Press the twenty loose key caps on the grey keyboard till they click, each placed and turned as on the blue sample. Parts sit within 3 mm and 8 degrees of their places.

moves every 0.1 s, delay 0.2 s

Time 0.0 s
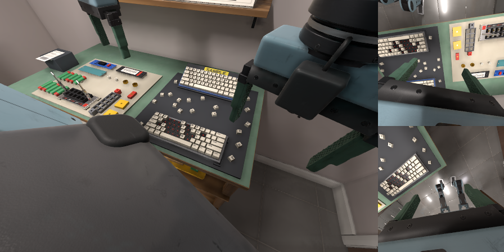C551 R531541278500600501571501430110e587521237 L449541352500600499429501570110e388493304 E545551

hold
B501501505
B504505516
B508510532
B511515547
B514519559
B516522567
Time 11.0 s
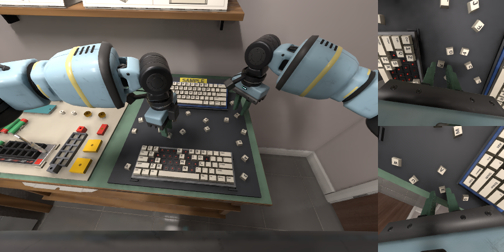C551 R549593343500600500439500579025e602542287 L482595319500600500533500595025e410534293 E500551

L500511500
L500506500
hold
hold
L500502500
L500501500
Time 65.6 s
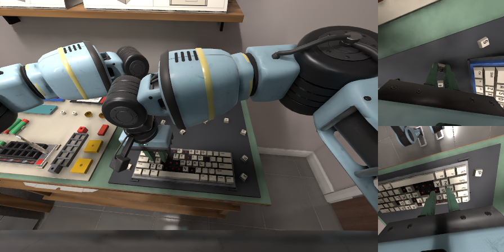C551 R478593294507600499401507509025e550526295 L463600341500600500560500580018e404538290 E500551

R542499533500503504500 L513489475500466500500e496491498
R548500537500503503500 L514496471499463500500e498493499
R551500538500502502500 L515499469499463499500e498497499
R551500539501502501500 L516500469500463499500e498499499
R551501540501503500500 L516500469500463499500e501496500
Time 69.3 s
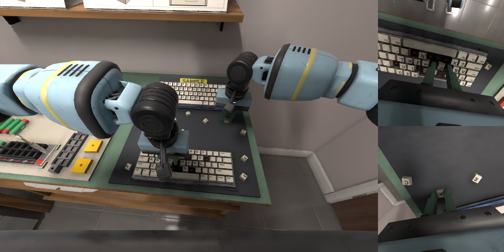C551 R538602339500600500402500519017e597535290 L487595291500600500401500510026e410532293 E500551

L511502499499500495500
L505507499
L501508500
hold
L500504500
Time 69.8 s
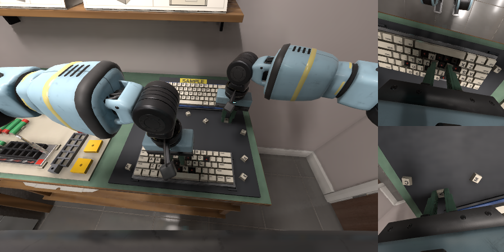C551 R538602339500600500402500519017e596535290 L492595291508600499401508510026e410534293 E500551

hold
hold
R500493500500502500500 L500497500500503500500
R498485498500505500500e499488500 L499491500500506501500
R493477492500510499500 L494489500500513502500
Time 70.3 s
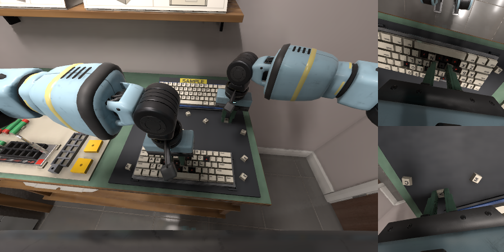C551 R538602339500600500402500520017e597535290 L492596291508600499401508511025e410534293 E500551

R486476485500516499500 L489492500501520503500
R477482476500522500500 L482496499501527504500
R471490469500527500500 L477499499502532504500e486495494
R467496465500529499500 L474500500502534503500e481497492
R465499464500529499500e483491506 L473500500501535502500e478499490
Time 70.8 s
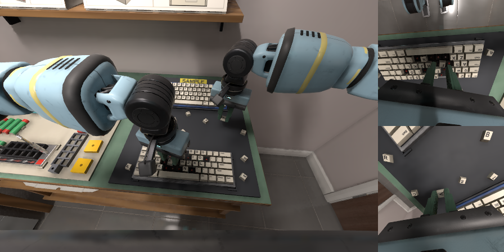C551 R531592331500600500411500546017e596528290 L486592291502600499410503544026e408532292 E500551

R464500463499529500500 L472500499500535501500e473500487
R464499463500529500500 L472499499500535500500
R465502462499529500500 L472501499500535501500
R465500463500529500500 L473500499500535501500
R465501463500530500500 L473501499500535500500
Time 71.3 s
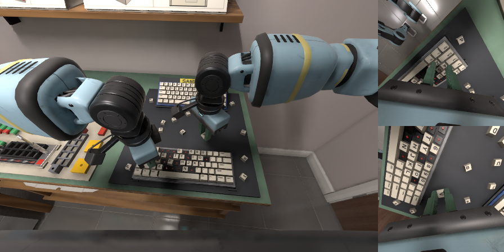C551 R512591312501600501448500585017e587524293 L472592290501600500455501589026e395531286 E500551

R465502464500529500500e466493504 L473502499500535500500
R468505467500526500500 L475503499500532500500
R473506472500523500500 L479504499500527500500e482500484
R481504480500516500500 L485503500500519501500
R488502488499510500500 L491501500501512501500
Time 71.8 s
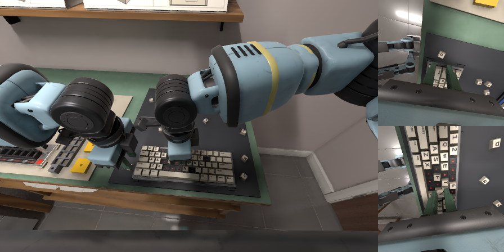C551 R493592293500600501496499600017e570521295 L458593290501600499515500599026e382534277 E500551

R495501494 L496501500500506500500
hold
L500500500500500500500
hold
hold
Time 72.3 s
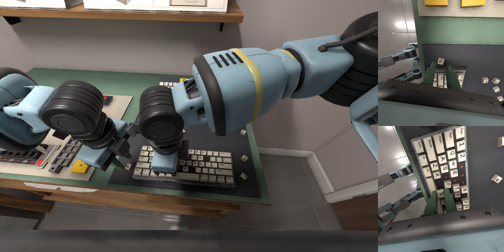C551 R489594288500600500509500600017e564522295 L454594290500600500531500595026e378534273 E500551

R498501501501501500500 L500506500
R497503501 L500512500
R498504501 L500518500
R500503500 L501520501
R500502500 L501517500
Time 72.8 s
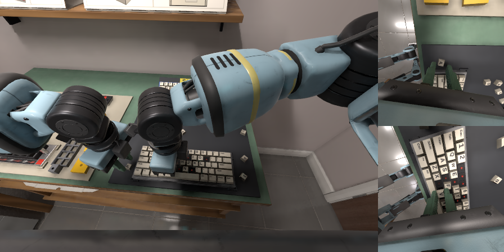C551 R488594288500600501509499600017e563522295 L454597290500600500531500595026e378535273 E500551

L500511500
L499505500
hold
hold
R500500500500500500515 L500501500500500500489
R500500500500500500508
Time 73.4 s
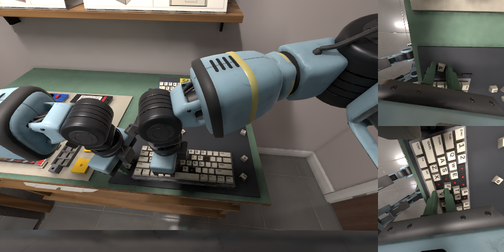C551 R488595289500600501509499600017e563522296 L454603290500600500531500595025e379539274 E500551

hold
hold
R500498498499500500500
R499495494497500500500 L500501500500500500496
R499494490495500501500
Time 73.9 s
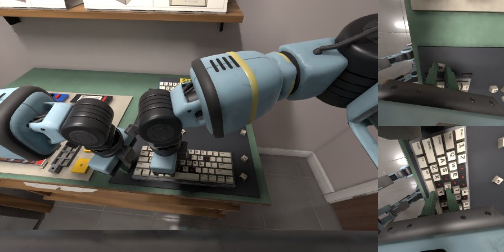C551 R488595288500600500509500600025e563522296 L454603290500600500531500595018e379539274 E500551

R499497487494500501500
R499502489495500500500
R499507494
R500508499
hold
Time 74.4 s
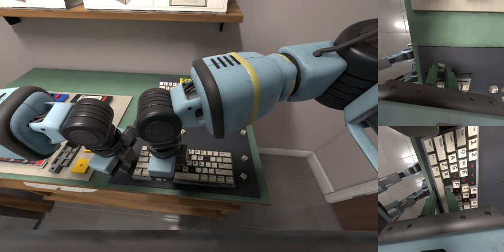C551 R488594283499600493509507599025e563524296 L454603290500600500531500595018e379539274 E500551

hold
R501497501500501500500 L500494500
R504491502501502500500 L501485500500502500500
R512489508502503500500 L506478501500507500500
R522492514503505499500e521489497 L513476501500514500500e510485509
R534496523504508499500e533490495 L526481502500521500500e521486518
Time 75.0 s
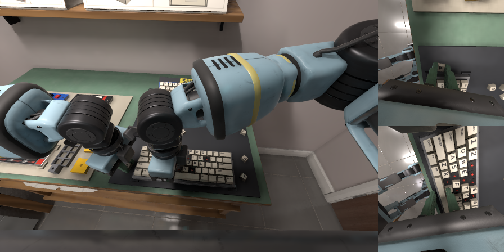C551 R488593283499600493511507599025e564523296 L455600290500600500532500595018e379537273 E500551

R544499530504509499500e544493493 L538489502500527501500
R551500534503510500500 L548496503500531501500
R554500535502510500500 L554499504500533500500
R554500536501510500500 L556500504500534499500e554500527
R554500536500510499500 L556500504501534499500e554498522
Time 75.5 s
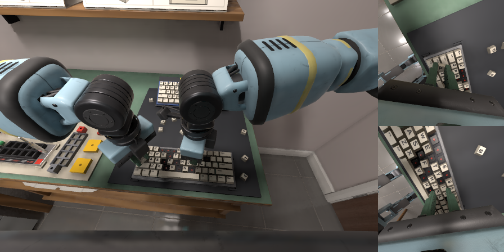C551 R507590296500600500525500597025e583519292 L470591291499600500567501574018e393532284 E500551

R554501536500510499500 L556501504501533499500e556500518
R553502536500510500500e534504483 L555503503500533500500e554503514
R548503532500509500500 L549505503500530500500e549505509
R541503528500507500500 L543505503501526499500e540505505
R529504519500505499500 L530506502500518499500e529504502
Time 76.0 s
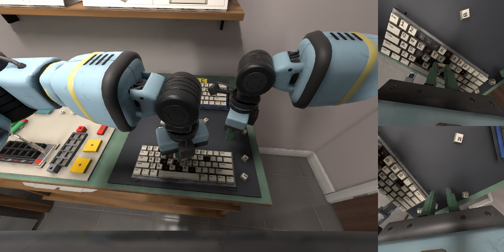C551 R537590315500600500542500591025e606522283 L500592292499600499598501520018e423532296 E500551

R517501513501503499500 L518502502500511500500e519500500
R507500506 L507500501500505500500e508500500
R502501501500501500500 L502501500
hold
hold
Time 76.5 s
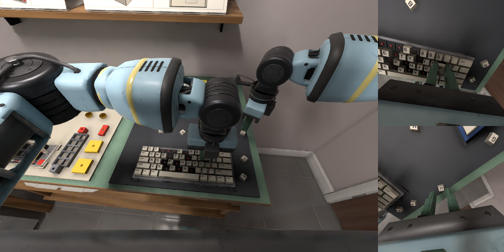C551 R551593325500600500550500587025e612524280 L515595294499600500600500490018e437534297 E500551

hold
R500506499 L500501500500501500500
R501512499 L500503500
R501518499 L500504500
R501520499 L500503500
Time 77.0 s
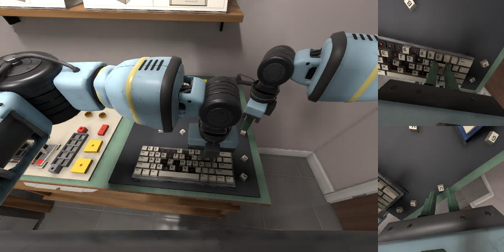C551 R551592325500600500550500586025e612524280 L515594293500600500600500490018e437534297 E500551

R500517499
R500511500
R500505500
R500502500
hold
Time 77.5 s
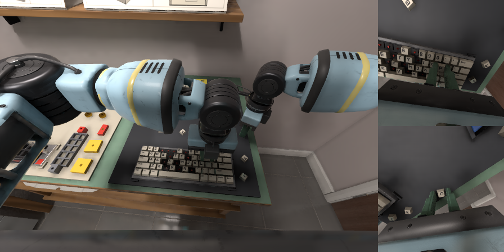C551 R551602324500600500550500586025e612529281 L515596293500600500599500489018e437535297 E500551

hold
R500501500500500500489 L500500500500500500515
L500500500500500500508
hold
hold
L498498501
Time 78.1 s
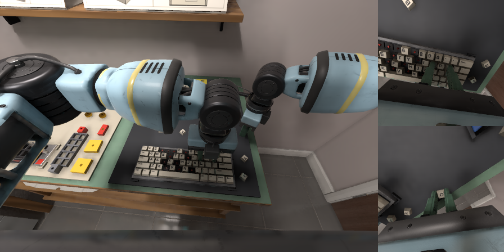C551 R551602325500600501550499586017e612529281 L515596293500600500599500489030e437535297 E500551

R500501500500500500496 L494495501501500502500
L490495501501500504500
L487497501500500506500
L488502502500500505500
L494507501
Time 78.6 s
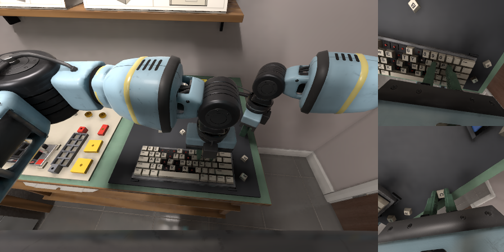C551 R551602325500600501550499586017e612529281 L513594294497600501599503489026e437533297 E500551

L499508500
L500504500
L500503500
hold
L500503500500500501500
hold
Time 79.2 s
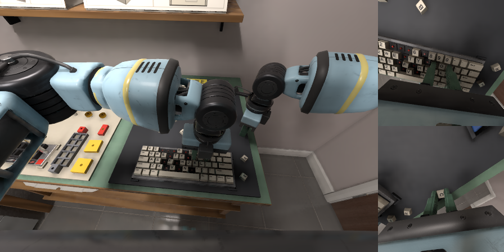C551 R551602325500600501550499586017e612529281 L509596294493600501599507489025e436534297 E500551

hold
R499493499499499500500 L499496501500499500500
R498485498499498500500 L498490503500498499500
R492477494500496500500 L492489508500496498500
R485475488500494500500 L484492514500493497500
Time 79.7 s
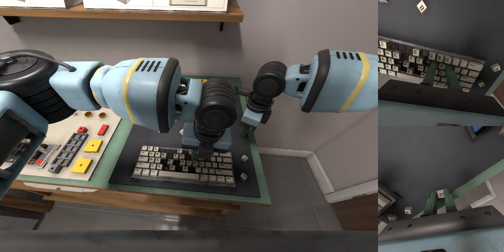C551 R551600324500600500550500587017e612528280 L509594294493600501599507490026e436533297 E500551

R474481480500492500500e490485504 L475496524500490496500
R465489474500491500500 L470499532500489495500e463500495
R458496471500490500500 L468500536500488497500
R453499470499490500500 L471499537500488498500
R447501469499490500500 L476500538500488499500
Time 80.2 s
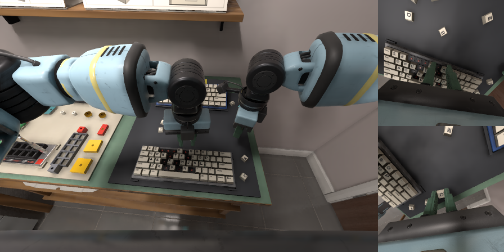C551 R538591315500600501538499593017e609522282 L498591306500600500600500506026e423533296 E500551

R441500469500490500500e453496520 L481500538500488500500
R436501470500490500500e444495519 L486501538500488500500
R432502470500490500500e436497516 L491502537501488500500
R434505472500491501500e436502512 L496503534501489500500e511501503
R443506476500493501500e443505506 L499503529500491500500e514500503
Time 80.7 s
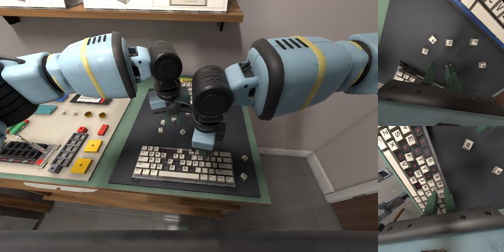C551 R507591298501600500520500598017e586520292 L487592327501600500596500528026e416534295 E500551

R459504484500495501500 L500502521501493500500
R475503490500496501500 L500504512500496501500
R488500496
hold
L501500500501500500500
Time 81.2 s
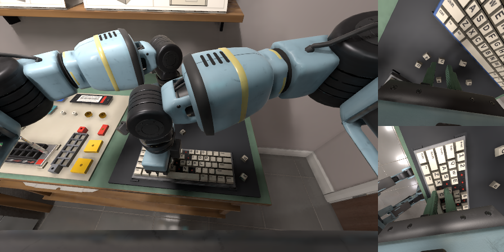C551 R484593288500600500509500600017e559522295 L487593338500600499591500541026e422535296 E500551

L500500500
hold
hold
hold
R500502501 L500505500
R499503501500501499500 L500512500
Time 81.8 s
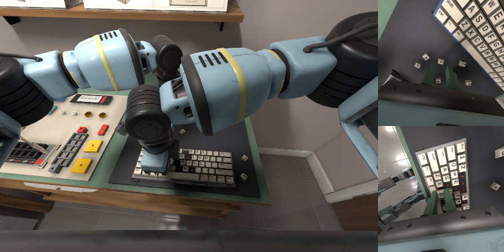C551 R483593289500600500509500600017e559522295 L487593338500600500591500541026e422535296 E500551

R499504500 L499518500
R500503500 L499520501
R500502500 L499517501
L500511500
L501505500
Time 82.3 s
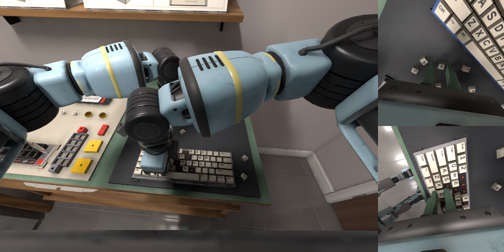C551 R483595289501600500510500600017e558523295 L486601338500600500591500541026e422538296 E500551

hold
L500500500
hold
R500500500500500500514 L500500500500500500489
R500500500500500500508
hold
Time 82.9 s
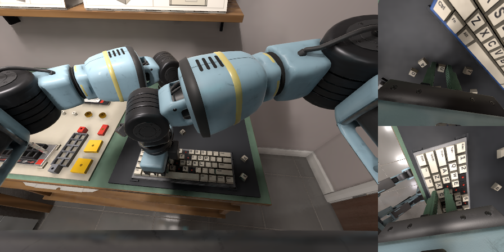C551 R483595289501600500510500600017e558523296 L486603338500600500591500541026e422540296 E500551

hold
R500499499
R500496496498500500500 L500500500500500500496
R500494492496500501500
R499496488495500501500
R499499487495500500500
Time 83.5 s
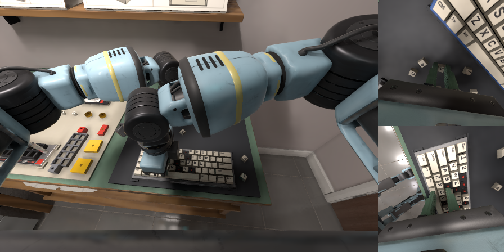C551 R483594288500600499510501600025e558523295 L487603338500600500591500541017e422540296 E500551

R499504491496500500500
R500508497
R500507500
hold
hold
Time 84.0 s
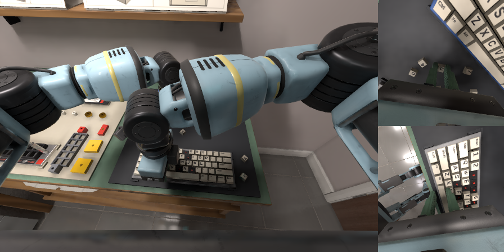C551 R483594283499600492510508599025e558525296 L487603338500600500591500541017e422540296 E500551

R501497501500501500500 L499492500500498500500
R504491503501503500500e505490499 L498484498500496500500e499496501
R515489511502506500500 L494477492500491499500e489485498
R527492519503510499500 L489477484500486500500
R542496530504514499500 L485481476500481500500
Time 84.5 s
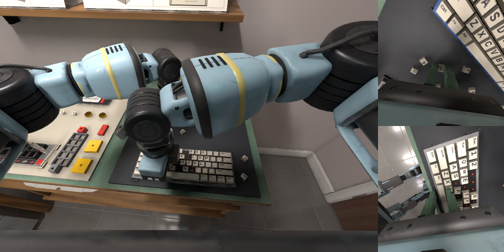C551 R483593284499600493512507599025e559523296 L486599338500600500590500543017e421539296 E500551

R551499539504516499500 L483490469499478500500
R552500545503517499500e548497492 L486496465499476500500
R547500546502517499500e539498491 L493499463499476500500
R537500548501517499500e526501493 L503501462499476500500e491497496
R527500548500517499500e513504497 L513501462499476500500e501496500
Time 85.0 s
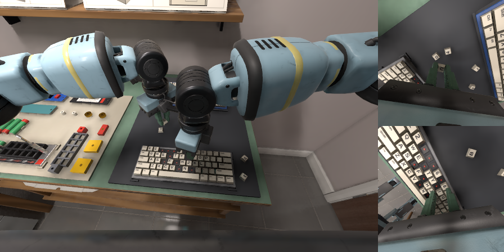C551 R505591301499600499536501593025e581521293 L479592325500600501570499572017e408533292 E500551

R515501548500517500500e500505501 L526502462499476500500e513497505
R506502547501517500500e488506504 L534503463499476499500e523499508
R499504543501515499500 L538505466499478499500e531501510
R494504537501513499500 L536506471500481500500
R493503526501509500500 L527505480500486500500
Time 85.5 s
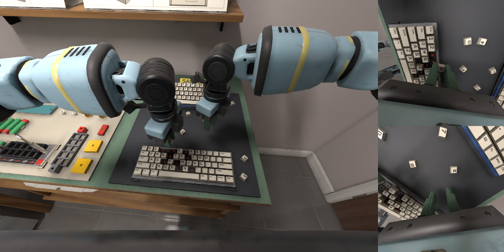C551 R518591324500600499561501579025e586523292 L486592306500600500536500593017e411532293 E500551

R495501516501506500500 L517502488500491500500
R497500507 L508500494
R498500502
L500500500
hold
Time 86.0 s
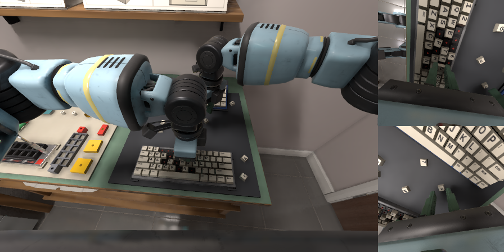C551 R517592339501600500575500566025e579525295 L500594295500600500510500600017e423532296 E500551

hold
R500505499 L500502501
R501512499 L500504501500499499500
R502518499 L500505501
R502520499500500501500 L500504501500500500500
R501517499
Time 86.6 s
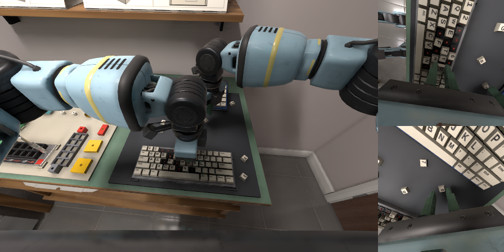C551 R517594339501600500575499567025e579527295 L500595295500600500510500600017e423533296 E500551

R501512499
R500505500
R500502500
hold
hold
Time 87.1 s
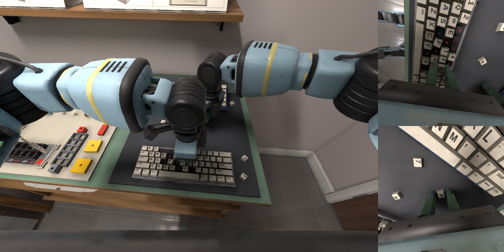C551 R517602338500600500575500567025e580531295 L500596295500600500510500600017e423534296 E500551

R500501500499500500489 L500500500500500500515
L500500500500500500508
hold
hold
L499498498499500500500
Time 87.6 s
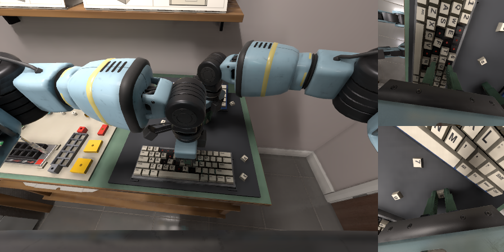C551 R517602338500600500575500566017e579531295 L500596295500600500510500600025e423534296 E500551

R499501500500500500496 L499495494497500500500
L499495490496500500500
L499497487494500501500
L499502489495500501500
L500508495
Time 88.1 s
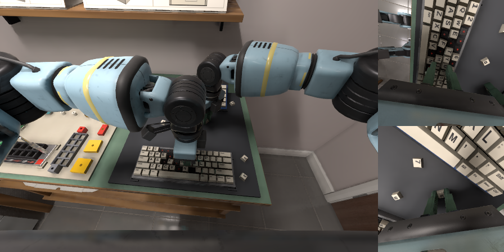C551 R517602338500600500575500566017e579531295 L500594292500600496510504599025e422533296 E500551

L500509498
hold
R500501500
hold
hold
R500493499500496500500e501493499 L499497501499502500500
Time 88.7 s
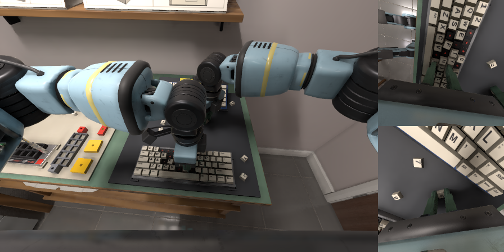C551 R517602339500600500575500566017e579531295 L500596290500600493509507599025e423535296 E500551

R502485497500491500500e502488499 L497491503500504500500
R507477491500481500500e511487496 L491489510502508500500e492491498
R511475482499470500500e520487493 L485492518503513499500e484491496
R516480473500458501500e528489491 L477496531504518499500
R518490464500450501500e532493489 L472499541504522499500
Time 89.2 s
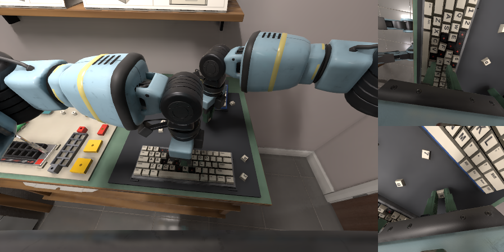C551 R519595335500600500559500581017e582527294 L497592293499600495518505598025e421533296 E500551

R514496459499447500500e529496489 L474500547503524499500
R507499456499447500500e522498491 L481500548502524500500
R497500455499446500500e512499495 L491500549501524500500
R486500455499446500500 L502500549501524500500
R475502456500446500500 L513501549501524500500
